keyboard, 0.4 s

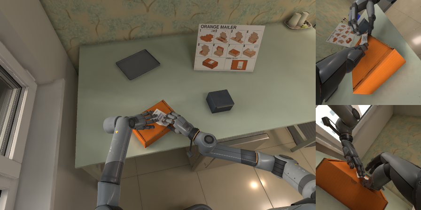R 62 831 432, -60 65 46, -49 -76 44, 30, tips 16 24 124, 26 71 125, 6 71 125, -15 71 121. L -81 884 435, -2 98 21, -86 9 -50, 28, tips 58 -103 74, 33 -143 96, 6 -153 101, -22 -144 97. Base. Camera 1938, 1 84 55, 100 -2 0

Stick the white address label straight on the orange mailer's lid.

R> d6 f1 w8 thumb 1 -3 0 L> x2
